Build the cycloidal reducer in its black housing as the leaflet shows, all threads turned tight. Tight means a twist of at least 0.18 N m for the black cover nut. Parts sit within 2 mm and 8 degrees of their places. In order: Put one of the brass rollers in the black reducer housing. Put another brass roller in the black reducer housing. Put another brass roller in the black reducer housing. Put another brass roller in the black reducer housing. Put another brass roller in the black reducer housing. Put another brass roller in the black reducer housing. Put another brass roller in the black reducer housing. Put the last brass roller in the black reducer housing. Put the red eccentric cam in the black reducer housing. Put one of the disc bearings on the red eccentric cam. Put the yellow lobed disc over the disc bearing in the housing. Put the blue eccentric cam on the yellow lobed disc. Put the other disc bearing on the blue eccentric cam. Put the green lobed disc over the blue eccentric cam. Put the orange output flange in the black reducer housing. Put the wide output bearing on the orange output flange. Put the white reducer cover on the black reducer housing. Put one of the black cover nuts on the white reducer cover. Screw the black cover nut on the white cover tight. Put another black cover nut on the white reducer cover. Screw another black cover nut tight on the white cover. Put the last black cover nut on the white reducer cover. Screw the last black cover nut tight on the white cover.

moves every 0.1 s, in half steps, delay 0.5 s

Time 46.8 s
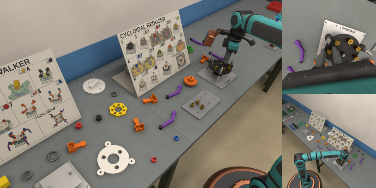C544 R625669501499600500473500404022

R469438455
R451462427500502500500
R436482405
R420502385500504500500
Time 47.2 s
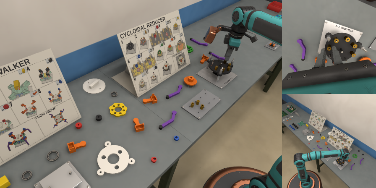C544 R625659500499600500473500404022

R412516370
R406524364500504500500
R404528360500504500500
R402530360500504502500
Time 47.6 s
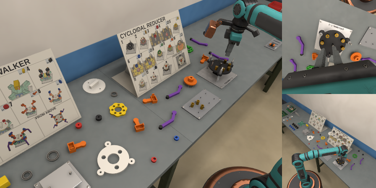C544 R617654489500600500472500404022

R402534360500504502500
R404538362498504502500
R410544368498504502500
R422552385
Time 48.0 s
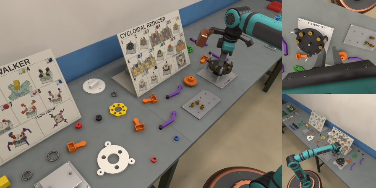C544 R602657467501600500470501405022

R436558405
R457560435500502502500
R473556460
R488538480
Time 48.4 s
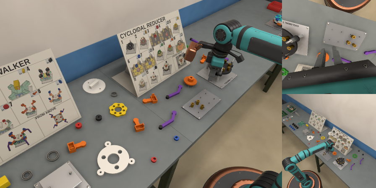C544 R588663448501600500468501405022

hold
hold
hold
hold
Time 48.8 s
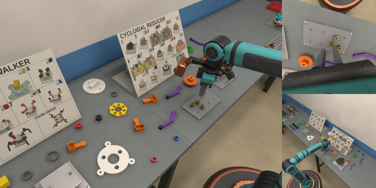C544 R579674435500600501467501405022

hold
hold
R502498500
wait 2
R500506500
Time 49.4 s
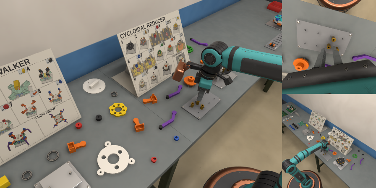C544 R579675434500600500467500405022

R500514500
R500522500
R502526500
R502526500
R502524500
R502518498
R502512498
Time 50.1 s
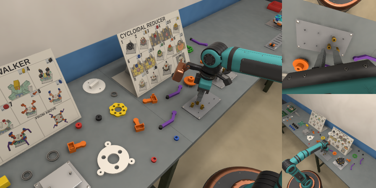C544 R579678435500600500467500405022

R502506498
hold
hold
hold
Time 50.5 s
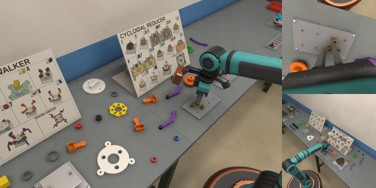C544 R579682435500600500467500405022

R500498498500500500478
hold
hold
hold
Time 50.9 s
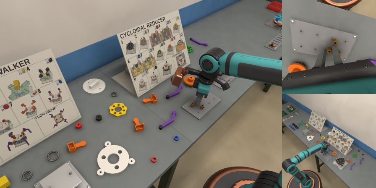C544 R579683435500600500467500405022

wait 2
R502480500
R502462500
R502434502
R506418504
R514414520500502500500
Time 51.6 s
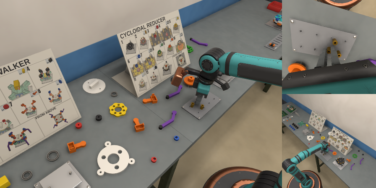C544 R579683435500600500467500405013

R525420540
R541430569
R554440593500502500500
R566450615500504500500
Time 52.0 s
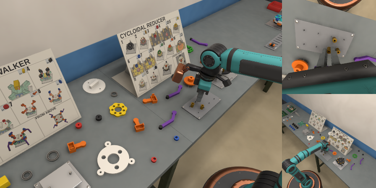C544 R579673435500600500467500405013

R576456629
R580460637500504498500
R582464641500504498500
R584466641502504498500
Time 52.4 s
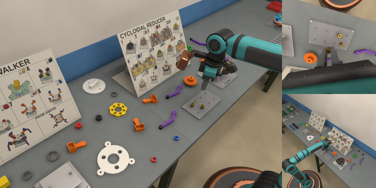C544 R584662445499600500466500406013

R584468641502504498500
R582472639502504498500
R578478633
R568494617
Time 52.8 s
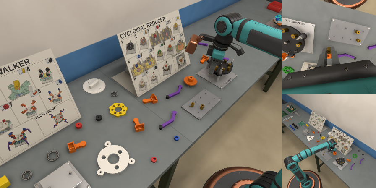C544 R597655469499600499464499407013

R558510597502502500500
R541532569
R527548544
R514554522
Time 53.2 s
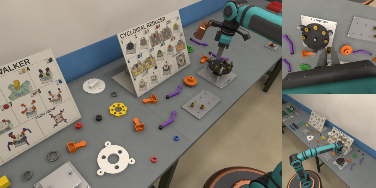C544 R609651489499600499462499407013

R506552508
R502536502
hold
hold
